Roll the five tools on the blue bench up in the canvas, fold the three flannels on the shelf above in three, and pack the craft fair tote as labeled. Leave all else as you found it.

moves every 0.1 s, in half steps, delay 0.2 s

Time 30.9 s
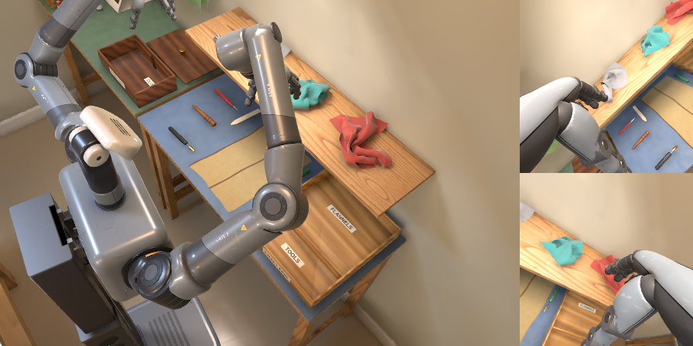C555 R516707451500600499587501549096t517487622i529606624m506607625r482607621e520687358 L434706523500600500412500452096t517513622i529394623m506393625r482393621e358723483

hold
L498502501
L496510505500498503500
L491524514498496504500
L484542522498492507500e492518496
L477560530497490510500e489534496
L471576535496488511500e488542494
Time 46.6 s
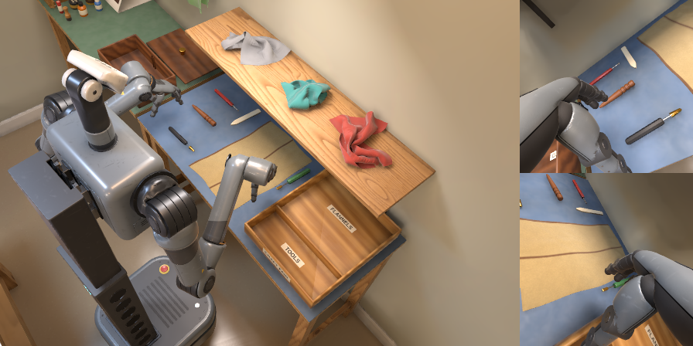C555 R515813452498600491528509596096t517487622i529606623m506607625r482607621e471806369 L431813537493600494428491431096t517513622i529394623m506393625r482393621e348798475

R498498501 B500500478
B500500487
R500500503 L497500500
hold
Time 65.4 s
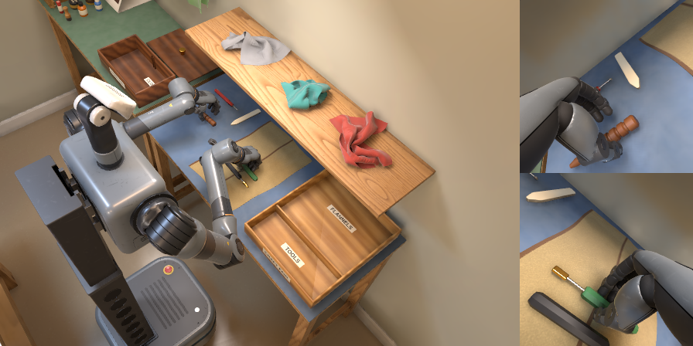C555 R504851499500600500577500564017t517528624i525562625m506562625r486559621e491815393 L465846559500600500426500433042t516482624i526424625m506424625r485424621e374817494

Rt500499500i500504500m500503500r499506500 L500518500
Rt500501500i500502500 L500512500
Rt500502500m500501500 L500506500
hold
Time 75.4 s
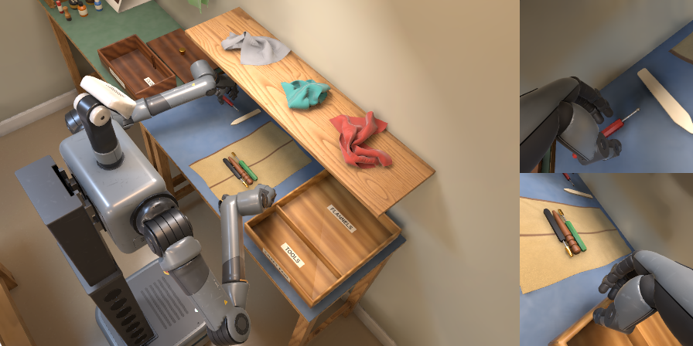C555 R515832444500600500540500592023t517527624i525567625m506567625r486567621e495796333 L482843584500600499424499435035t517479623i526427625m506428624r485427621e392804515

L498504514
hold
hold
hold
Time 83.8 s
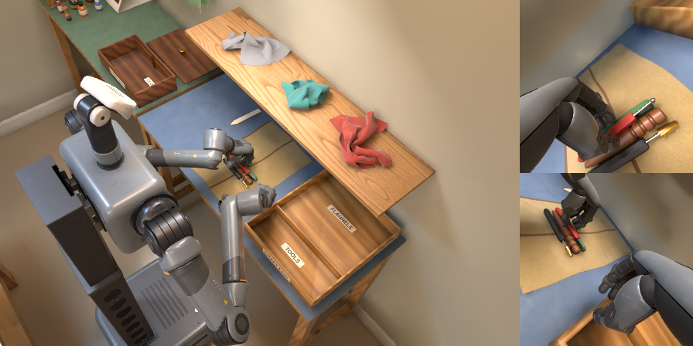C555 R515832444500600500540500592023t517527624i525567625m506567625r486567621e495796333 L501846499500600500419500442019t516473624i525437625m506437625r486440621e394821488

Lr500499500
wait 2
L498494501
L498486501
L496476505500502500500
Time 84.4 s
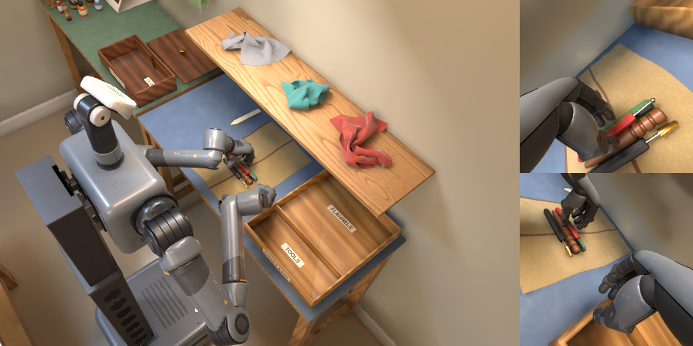C555 R515832444500600500540500592023t517527624i525567625m506567625r486567621e495796333 L501846499500600500419500442024t516474624i525433625m506433625r486433621e394821488

L493472510500506500500
L486476521503514500500
L477484530505520504500
L472490536505524504500
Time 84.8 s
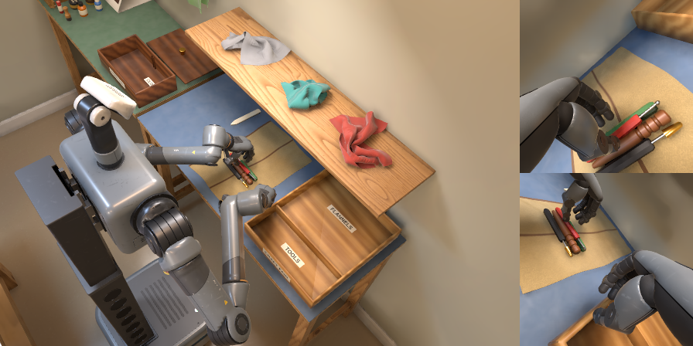C555 R515832443500600500540500592023t517527624i525567625m506567625r486567621e495796333 L500842501500600500418500443024t516474624i525433625m506433625r486433621e394821489

L472492536505526504500
L474494535504524502500
L479494529504520502500
L486496518504514502500
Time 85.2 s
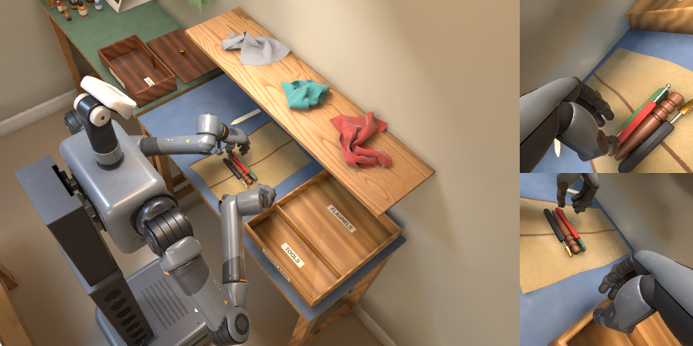C555 R515832444500600500540500592023t517527624i525567625m506567625r486567621e495796333 L495839508498600504409500458024t516474624i525433625m506433625r486433621e388818495

L493498510501508502500
hold
L498500501
hold
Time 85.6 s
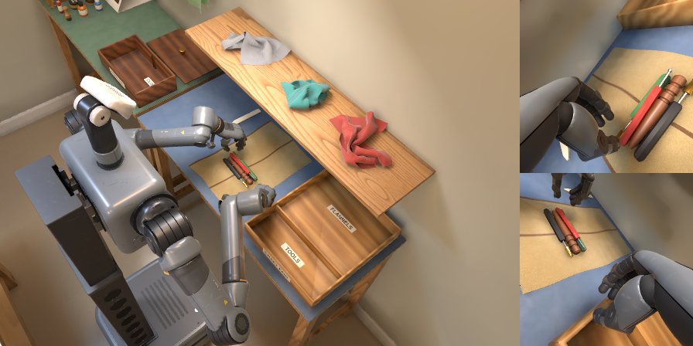C555 R515832444500600500540500592023t517527624i525567625m506567625r486567621e495796333 L492838512498600507405500469024t516474624i525433625m506433625r486433621e384816499

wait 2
Lt500504501i500494502m500503498r500501500
Lt500515502i502482503m500515486r501512493
Lt500529500i502472501m500523468r502525475
Lt501532497i503470497m500517462r501525459
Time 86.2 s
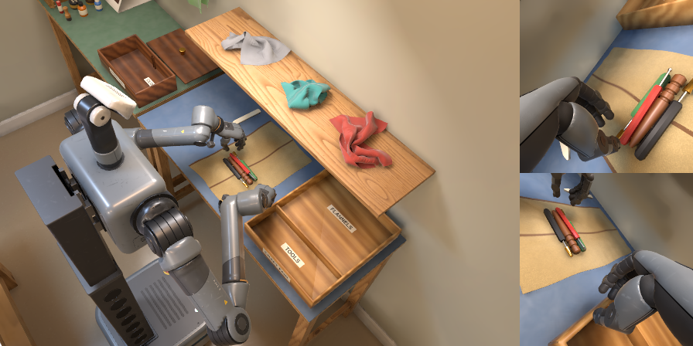C555 R515832444500600500540500592023t517527624i525567625m506567625r486567621e495796333 L491838512498600506405500469030t516479625i526426627m506439621r486436619e384816499

Lt500525496i502479496m500507467r500514455
Lt500514497m500501481r500503471
Lt500506499r500501490
Lr500500497
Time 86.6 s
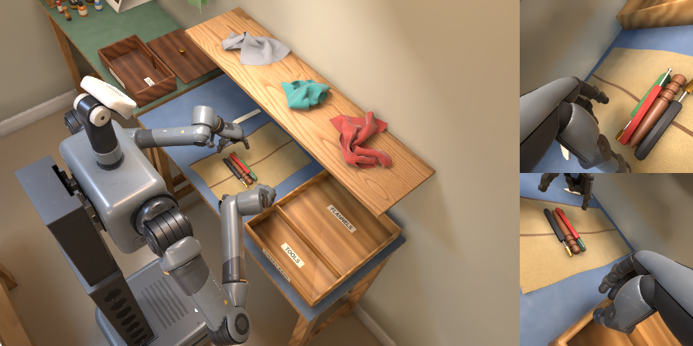C555 R515832444500600500540500592023t517527624i525567625m506567625r486567621e495796333 L491838512498600506405500469066t517509623i529397624m506456580r487461574e384816499

Lm500500499
L500500503502502499500t500495501i499509501r500499498
L500502510502508499500t500490502i498515501
L497504520503514500500t500485501i499515498
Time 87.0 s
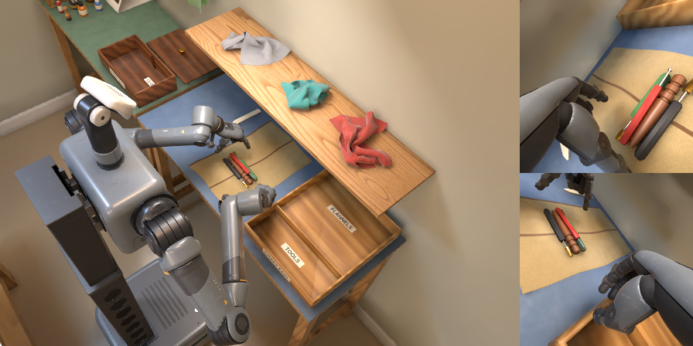C555 R515832443500600500540500592023t517527624i525567625m506567625r486567621e495796333 L491838512498600507405500469069t517512622i529397624m506456575r487460567e384816499

L497504530503522500500t500488501i499512492
L498506537504526499500i499512485
L499508538504528499500i499511487
L499506538504528499500t500499496i499510492
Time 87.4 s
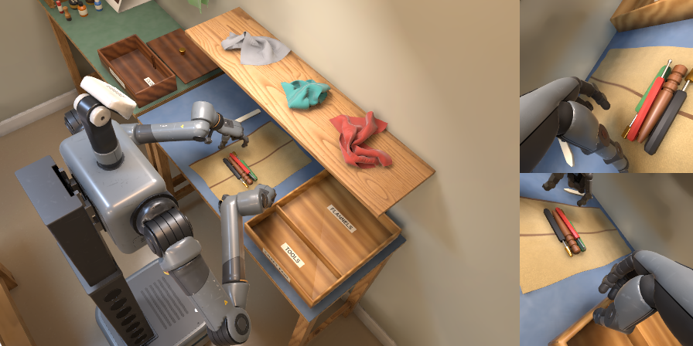C555 R515832443500600500540500592023t517527624i525567625m506567625r486567621e495796333 L491839517499600509402500481045t517498626i527416620m506456575r487460567e382814502

L498506537503526500500t500494492i500503498
L498506537503526500500t501488484i500503499
L496508538504528499500t500490486i500502500
L496508538504528499500t500491491
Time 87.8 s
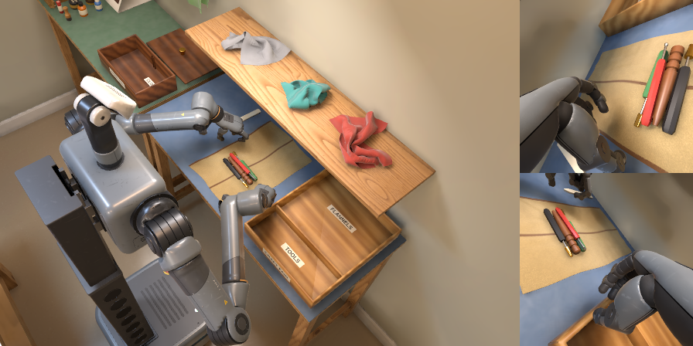C555 R515832444500600500540500592023t517527624i525567625m506567625r486567621e495796333 L491840525501599512400501501034t517492620i526426609m506456575r487460567e380810509

L497506540506528501500t500502502i500503500m500500499
L497506540506528501500t500498501i500504499m500500498r500500498
L499508538504528499500t500496499i500499500m500501500r500500499
L502506539503528498500t500497497i500500499m500501500
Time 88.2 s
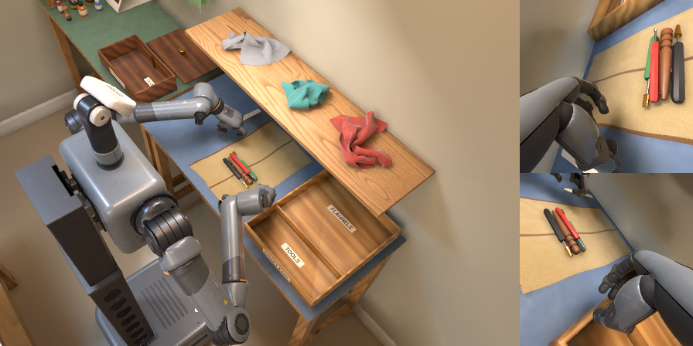C555 R515832444500600500540500592023t517527624i525567625m506567625r486567621e495796333 L491841534504599515403500523025t517484610i526429609m506456575r487460567e380804515

L506506538503526498500t500494497i500503499m500500498r500499498
L512508536503524500500t500499499i500499500m500499500r500500501
L517508535503524500500i500498501
L517506535503522498500m500500502
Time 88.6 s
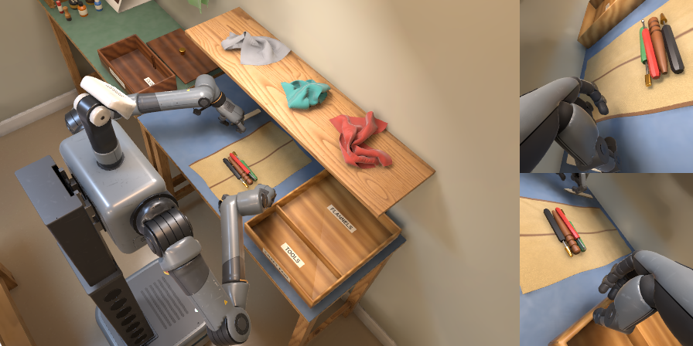C555 R515832444500600500540500592023t517527624i525567625m506567625r486567621e495796333 L492843543508598516410500544018t517479607i526431608m506456573r487459565e384798521

L517506535503522498500
L517508535503524498500
L517508535503524498500
L517506535503522498500
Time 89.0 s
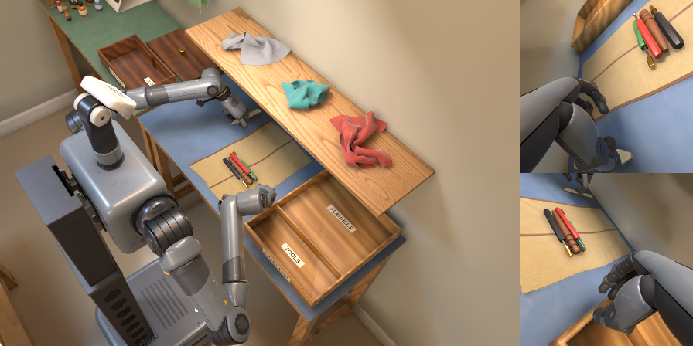C555 R515832444500600500540500592023t517527624i525567625m506567625r486567621e495796333 L495844550512598516418501557021t517480607i526428609m506456575r487460567e389796523

L517506532504520499500
L517506532504520499500
L517506535503522498500
L515506534503522498500
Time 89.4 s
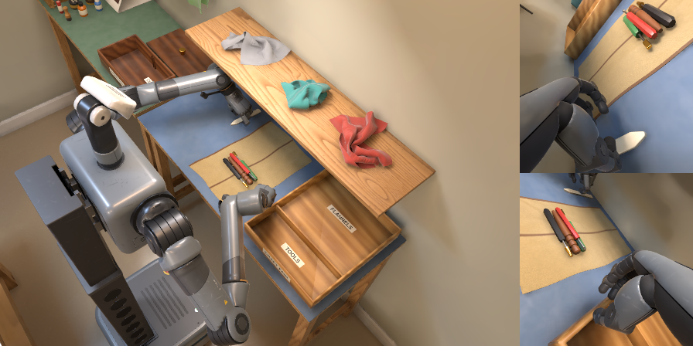C555 R515832444500600500540500592023t517527624i525567625m506567625r486567621e495796333 L499846557516597516428500569021t517480607i526428609m506456575r487460567e399793525

L515506529502518499500
L511502522503514500500
L506500511
L502500506502504499500
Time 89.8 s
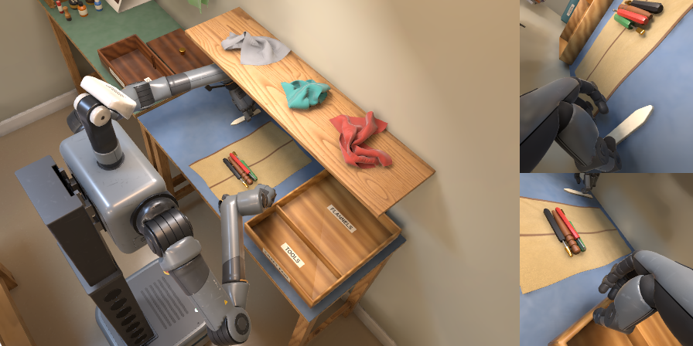C555 R515832444500600500540500592023t517527624i525567625m506567625r486567621e495796333 L503847563520597515439501579021t517480607i526428609m506456575r487460567e411788525

hold
hold
hold
L501504502
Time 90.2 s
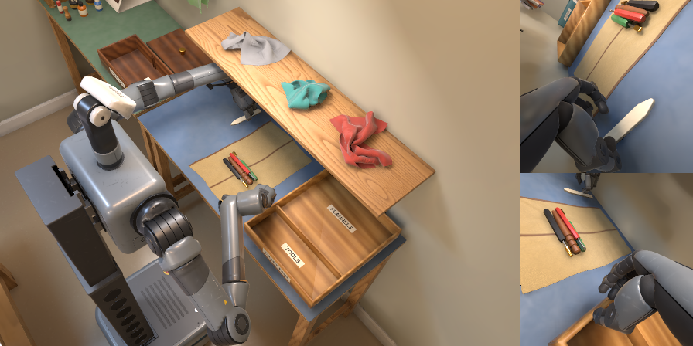C555 R515832444500600500540500592023t517527624i525567625m506567625r486567621e495796333 L503847564521597515441500581021t517480607i526428609m506456575r487460567e414786525

L504508502497500500500
L507514502496500498500
L506516505495502496500
L508518504496502495500
L508518504498502497500
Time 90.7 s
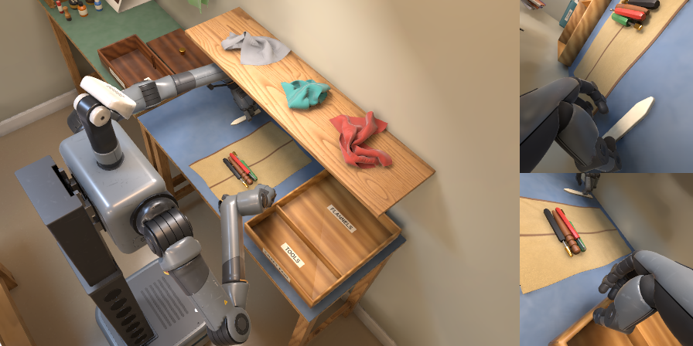C555 R515832444500600500540500592023t517527624i525567625m506567625r486567621e495796333 L504849565522597513441502581021t517480607i526428609m506456575r487460567e417786524

L507516502496500498500
L504512502
L501512502
L498510501
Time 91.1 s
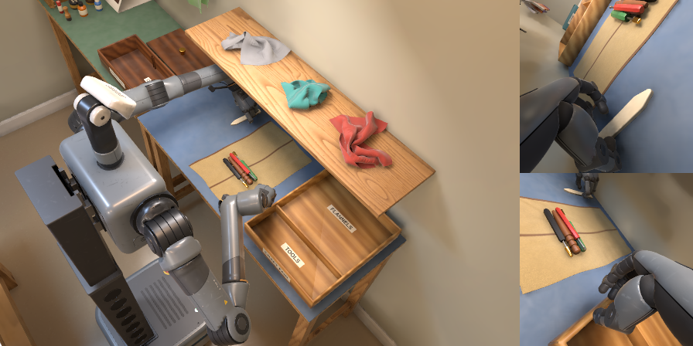C555 R515832444500600500540500592023t517527624i525567625m506567625r486567621e495796333 L506854565525596509442507581021t517480607i526428609m506456575r487460567e426782521

L500506500
L498504501
hold
L500504500
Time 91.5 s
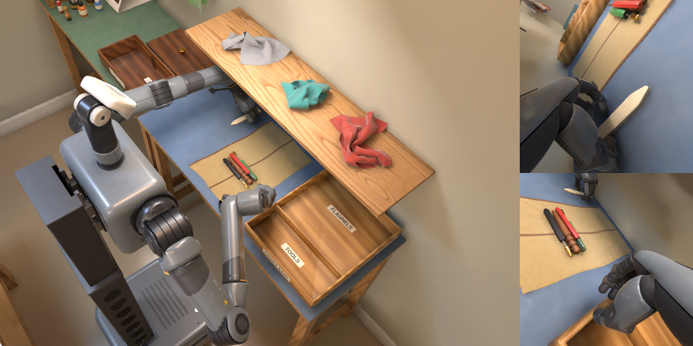C555 R515832444500600500540500592023t517527624i525567625m506567625r486567621e495796333 L506855565525596510442507581021t517480607i526428609m506456575r487460567e428781521

hold
hold
hold
Lt500495500i500505500
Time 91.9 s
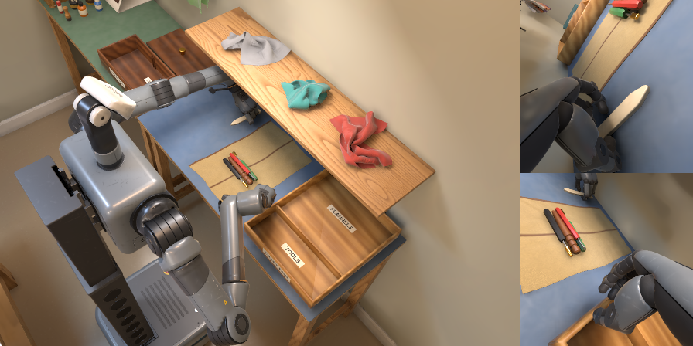C555 R515832443500600500540500592023t517527624i525567625m506567625r486567621e495796333 L506855565525596510442507581021t517480607i526428609m506456575r487460567e430780520

hold
hold
Li500504500
L498502501i500504500
Lt500498500i500504500
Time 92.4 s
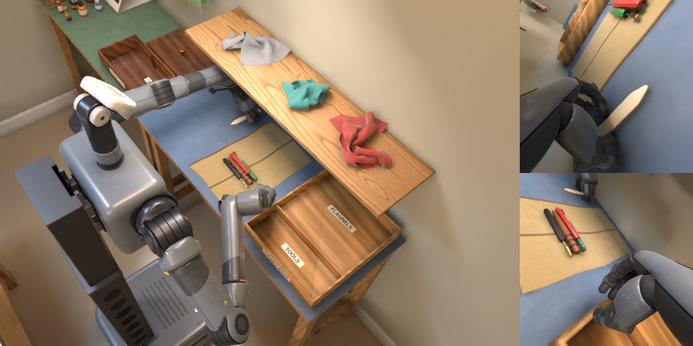C555 R515832443500600500540500592023t517527624i525567625m506567625r486567621e495796333 L506856565525596510442507581015t517476607i526432608m506456575r487460567e430780520

Lt500497500i500504500
Lt500496501i500504501
Li500504501
Lt501500500i500501500
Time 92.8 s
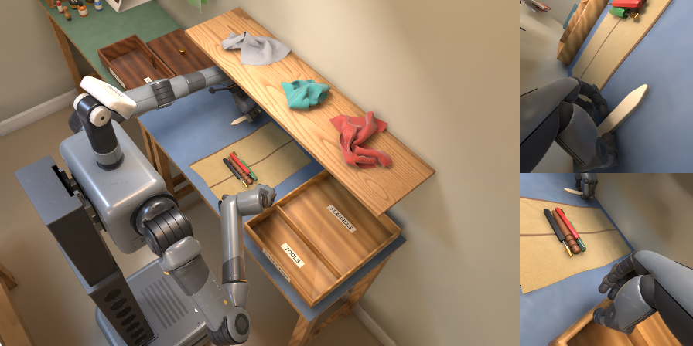C555 R515832443500600500540500592023t517527624i525567625m506567625r486567621e495796333 L506856566525596510442507581011t517474607i526436608m506456575r487460567e430780520

Lt501498498i500502498m500500497r500500498
Lr500500497
Lt501496499i500504499m500500497
Lm500500497r500500497
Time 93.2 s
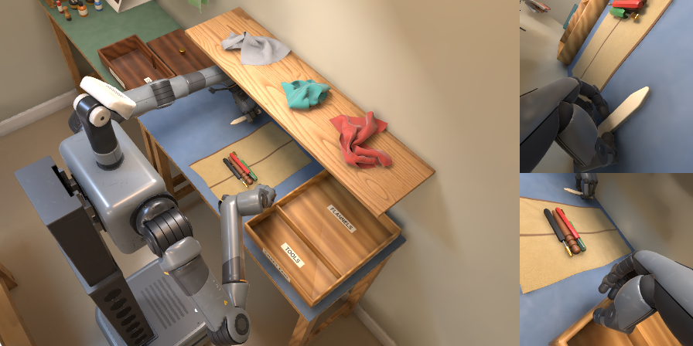C555 R515832443500600500540500592023t517527624i525567625m506567625r486567621e495796333 L506856566525596510442507581009t517472607i525438608m506456574r487460566e430780520

hold
Lm500500497r500500497
hold
L500500500m500500497r500500497
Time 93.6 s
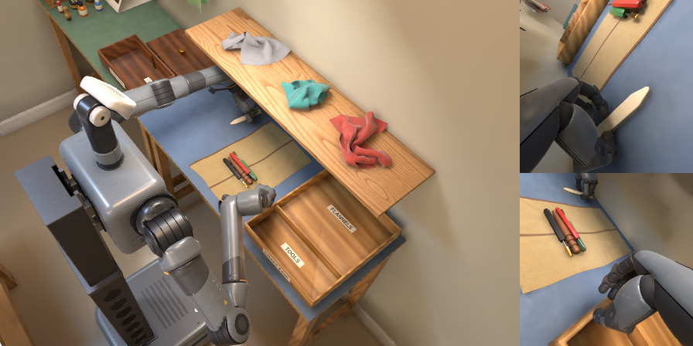C555 R515832443500600500540500592023t517527624i525567625m506567625r486567621e495796333 L506855565525596510442507581008t517472607i525438609m506456570r487460562e430780520

L500498500
L500492500t500497499m500500497r500499498
L500486500t500498499i500502499m500500499r500498500
L499484498m500500501r500499501
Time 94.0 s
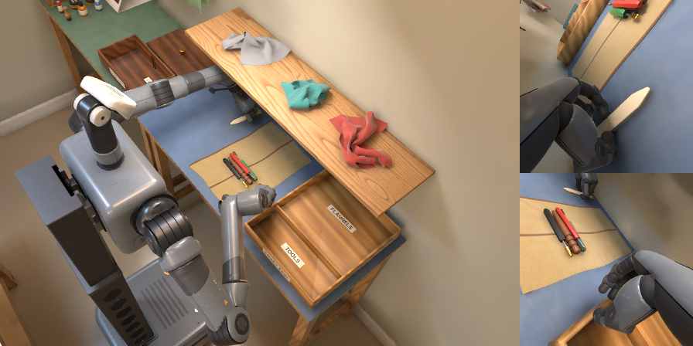C555 R515832444500600500540500592023t517527624i525567625m506567625r486567621e495796333 L506855565524596510442506581008t517472608i525438609m506456567r487460559e429780520

L500482497
L500484500m500500502r500500501
L500484500
L500490500
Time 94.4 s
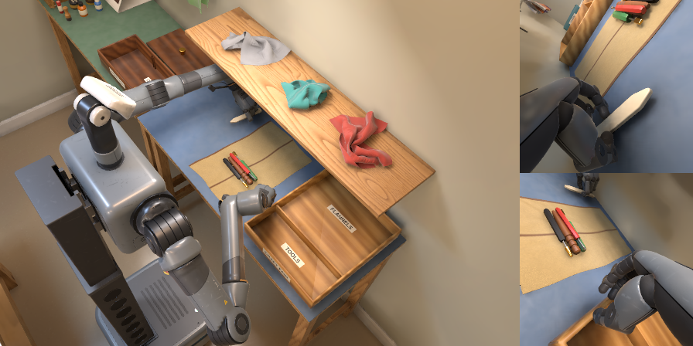C555 R515832444500600500540500592023t517527624i525567625m506567625r486567621e495796333 L506852565524596510442506581008t517472608i525438609m506456567r487459560e424783522

L500494500
hold
hold
hold
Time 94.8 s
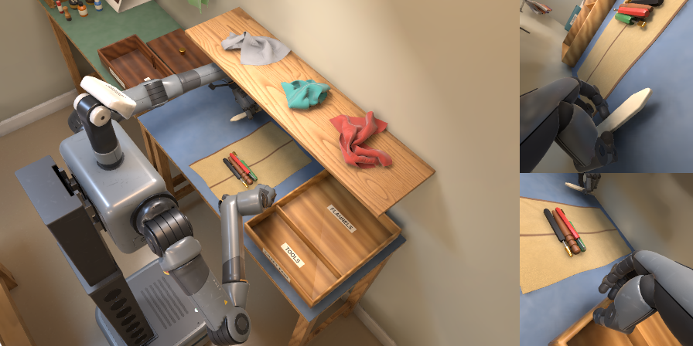C555 R515832444500600500540500592023t517527624i525567625m506567625r486567621e495796333 L506850566525596510442506581008t517472608i525438609m506456568r487458560e423783523

L497498492499498498500
L492496483499492498500
L489494476500488500500
L486490468500484500500
L485488464500482500500e424528505
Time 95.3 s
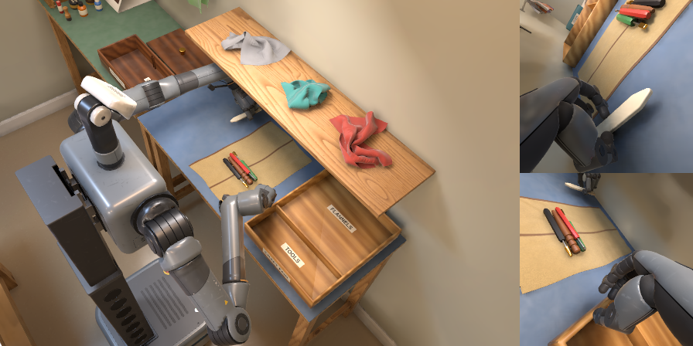C555 R515832444500600500540500592023t517527624i525567625m506567625r486567621e495796333 L505849564525596510440507580008t517472608i525438609m506456568r487458560e418786524

R500500500 L484490462499482498500
L486490458499478498500
L487490457499476498500
L487492457500474497500
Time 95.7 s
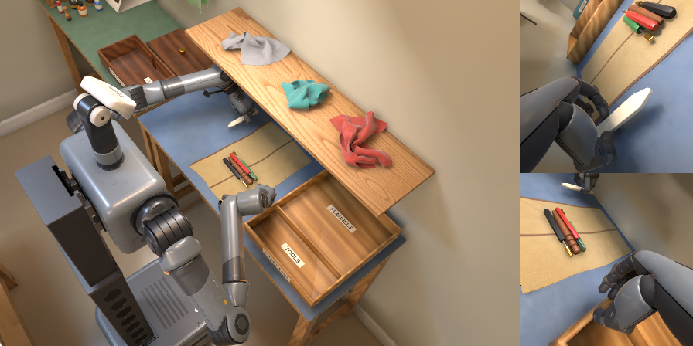C555 R515832444500600500540500592023t517527624i525567625m506567625r486567621e495796333 L502847557523596513431506572008t517472608i525438609m506456568r487458560e402792525

L490494457500472497500
L492496456498472497500
L493496455498472497500
L493496458499472498500i500503498r500500501
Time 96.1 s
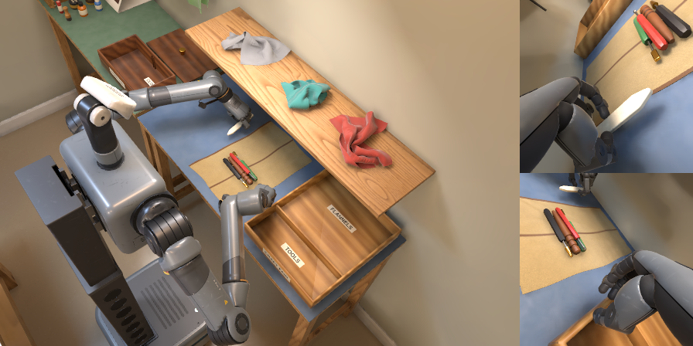C555 R515832444500600500540500592023t517527624i525567625m506567625r486567621e495796333 L499846548521596518418507557008t517472608i525438609m506456568r487458560e390797522

L493494458500472497500t501498499
L492494456500472497500t501497499i500504498m500500499r500500499
L493494455499470498500i500504499
L495494456499470498500m500500498
